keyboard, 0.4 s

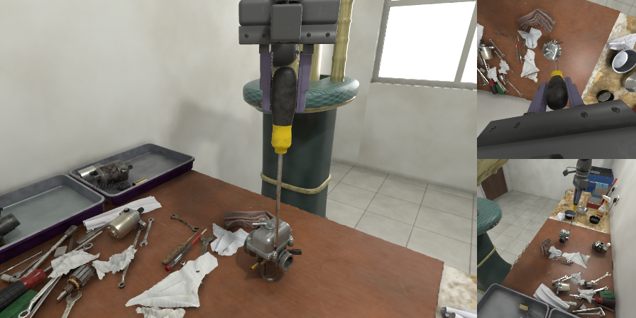R 58 87 378, -1 100 2, 98 1 -20, 33. Camera 437, -1 41 91, 100 3 0

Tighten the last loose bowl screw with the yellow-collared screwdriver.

> d2 w2 x10
